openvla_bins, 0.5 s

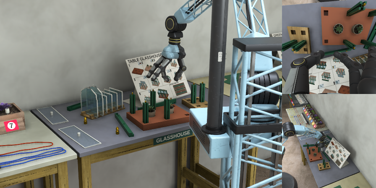R 159 -85 2233, -5 96 29, -91 7 -40, 28, tips 0 -27 175, 30 120 161, 0 25 178, -30 118 162. Base. Camera 792, -1 -95 -31

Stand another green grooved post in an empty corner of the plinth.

201 121 165 129 136 127 49 128 128 128 128 129 127 128 128 128 128 130 127 128 128 128
